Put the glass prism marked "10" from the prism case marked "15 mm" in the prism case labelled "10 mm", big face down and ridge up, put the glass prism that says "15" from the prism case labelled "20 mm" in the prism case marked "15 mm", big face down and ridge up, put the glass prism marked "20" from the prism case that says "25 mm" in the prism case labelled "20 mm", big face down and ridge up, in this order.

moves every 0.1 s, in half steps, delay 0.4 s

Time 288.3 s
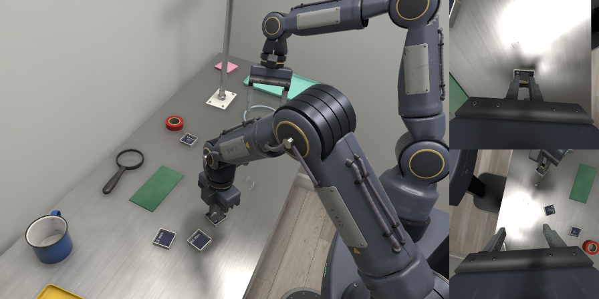C543 R543650448496593464401500512080e609564434 L513694391500600500564500423019e541578345

L463510426500478500500
L470524441500482500500
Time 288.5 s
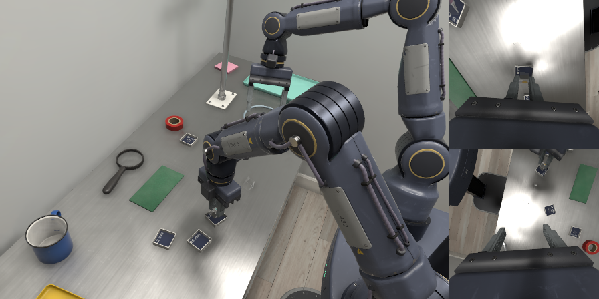C543 R543650448496593464401500512080e609564434 L512688390500600500565500424019e543575343

L483530468
L496530487
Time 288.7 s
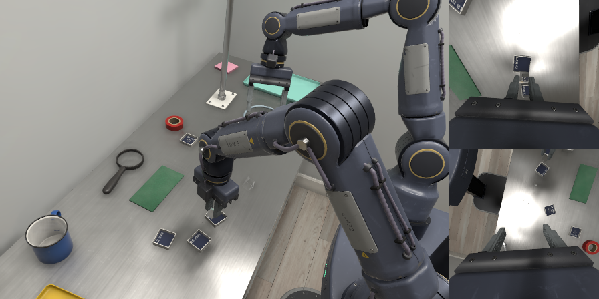C543 R543650448496593464401500512080e609564435 L509684384500600500569500428019e543572338

L501518497
hold
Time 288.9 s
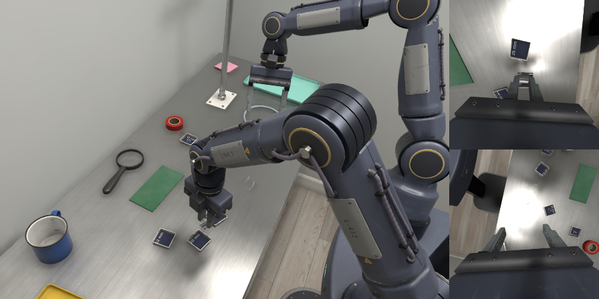C543 R543650448496593464401500512080e609564435 L505685376500600500575500434019e542571334

L502500499
hold
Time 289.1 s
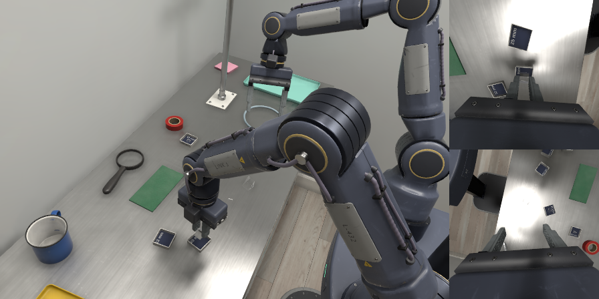C543 R543650448496593464401500512080e609564435 L503688372500600500578500437019e540572333

hold
L499500498
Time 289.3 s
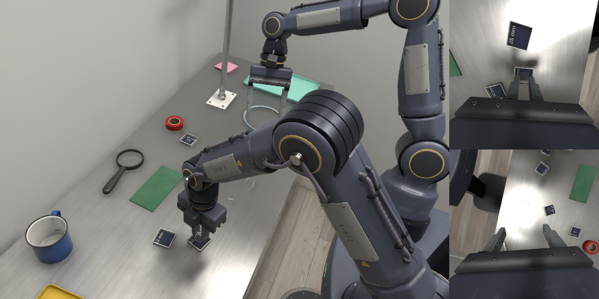C543 R543650448496593464401500512080e609564435 L503691372500600500578500437019e539573334

L499504498e492506496
L499506498
L499506498
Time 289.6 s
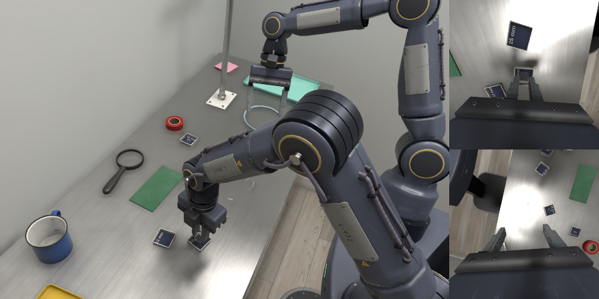C543 R543650448496593464401500512080e609564434 L503691372500600500578500437019e539574334

L499504498
L501506497
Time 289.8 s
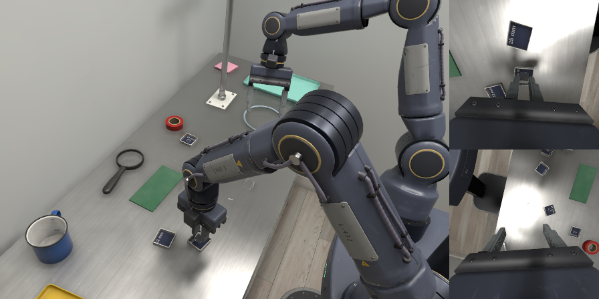C543 R543650448496593464401500512080e609564434 L503691372500600500578500437019e539574334

L501508497
L502508499
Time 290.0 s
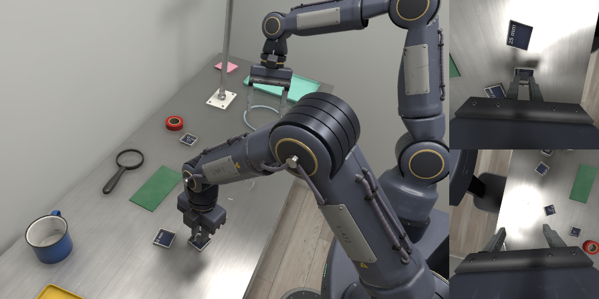C543 R543650448496593464401500512080e609564434 L502692372500600500578500437019e538574334

L502508499
L502506499500498500507
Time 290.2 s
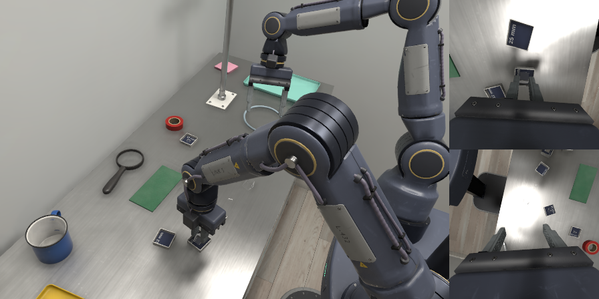C543 R543650448496593464401500512080e610564434 L502692372500600500578500437019e537575334

L501504497
hold
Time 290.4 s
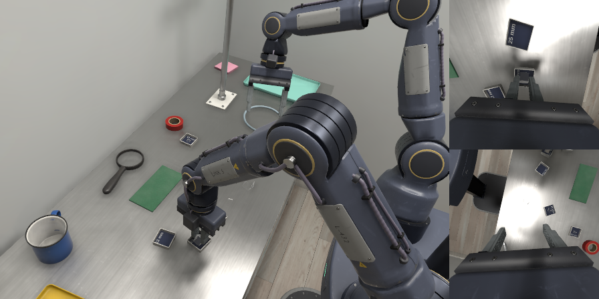C543 R543650448496593464401500512080e610564434 L502694372500600500578500437019e537575334

hold
hold
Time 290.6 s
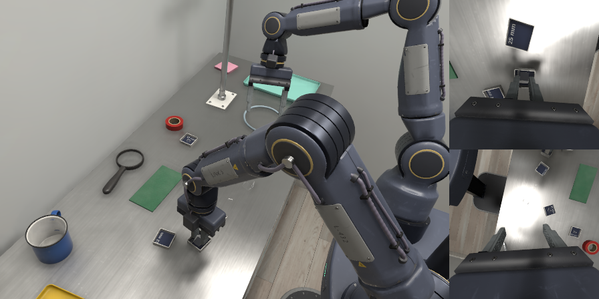C543 R543650448496593464401500512080e610564434 L502694372500600500578500437019e537576335

hold
L501476497
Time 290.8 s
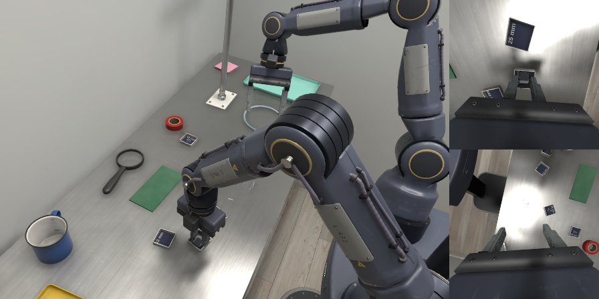C543 R543650448496593464401500512080e610564434 L502695372500600500578500438026e537576335

L501450497
L503424495501504502500
L504412488500510500540
L508408472500520500540
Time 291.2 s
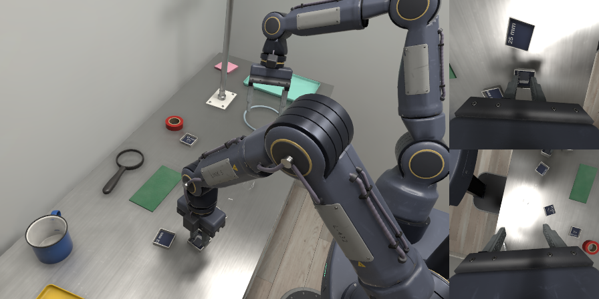C543 R543650448496593464401500512080e610564434 L502695372500600500578500438026e537576335

L509408459500528500540
L514412453500532500540
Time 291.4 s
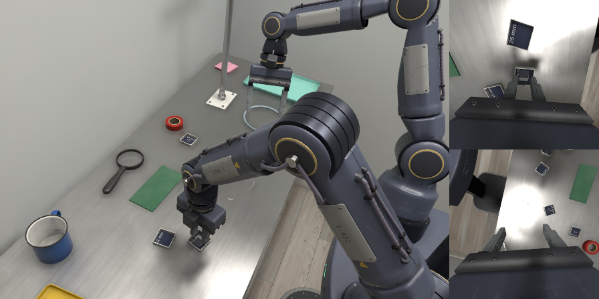C543 R543650448496593464401500512080e610564434 L502690372500600500578500438026e538573333

L515422455500532500540
L511438463500528500532
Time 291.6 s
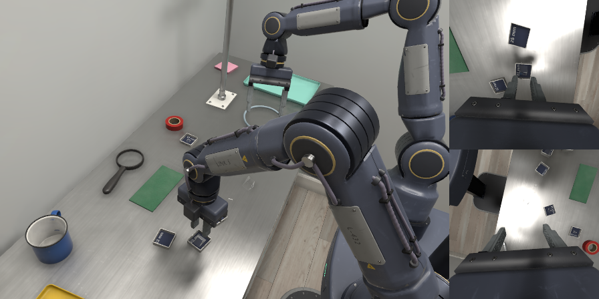C543 R543650448496593464401500512080e610564434 L503681371500600500576500435026e542569329

L508458472499520498500
L504478486
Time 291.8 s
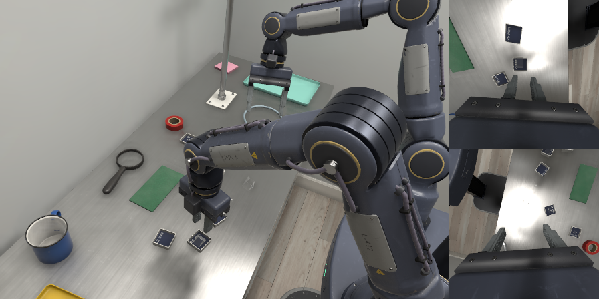C543 R543650448496593464401500512080e609564434 L504672367500600500569500428033e546564322

hold
hold
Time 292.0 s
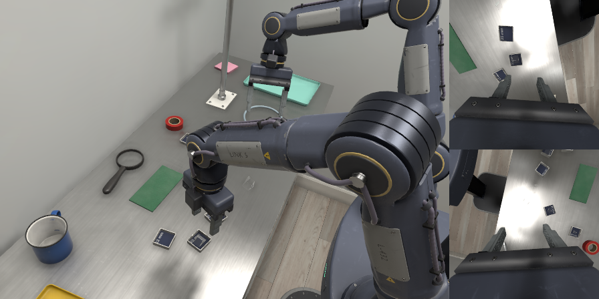C543 R543650448496593464401500512080e609564434 L505663363499600501561501420062e550561314

hold
hold
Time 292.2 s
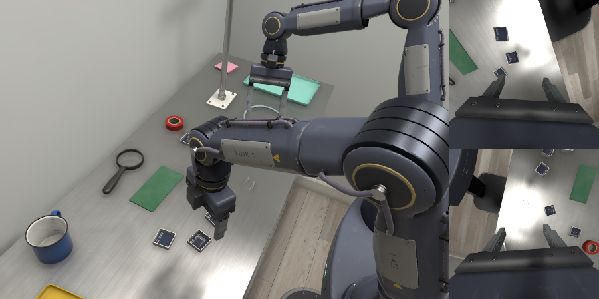C543 R543650448496593464401500512080e609564434 L506659360500600501554501416079e552560310

hold
hold
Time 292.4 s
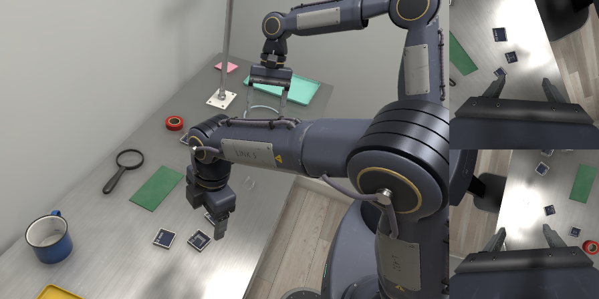C543 R543650448496593464401500512080e609564434 L506658359500600501553500415079e552559309

hold
hold
